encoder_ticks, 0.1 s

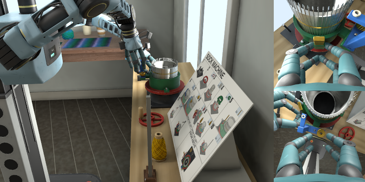R joints 122 0 -114 91 -65 63 -31, 435 85 935, 17 6 -98, 37 -93 0, 34, tips 18 -25 131, 19 25 131, -19 25 131, -19 -25 131. L joints 77 74 -93 118 -94 36 -100, 494 186 854, 42 -53 -74, -78 -62 0, 19, tips 19 17 130, 19 -18 130, -19 -4 125, -19 4 125. Torso joints 623. Base. Camera 446 -1002 1321, -2 91 -42, 100 0 -4
3439,2043,746,3079,1305,2768,1701,34,18,-25,131,19,25,131,-19,25,131,-19,-25,131,2928,2887,985,3390,980,2458,911,19,19,17,130,19,-18,130,-19,-4,125,-19,4,125,623,0,0,2048

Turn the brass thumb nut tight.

3463,2057,774,3062,1309,2786,1669,34,19,-25,131,19,25,131,-19,24,131,-19,-24,131,2929,2889,986,3393,975,2458,915,0,19,16,130,19,-19,130,-19,-3,125,-19,5,125,623,0,0,2048
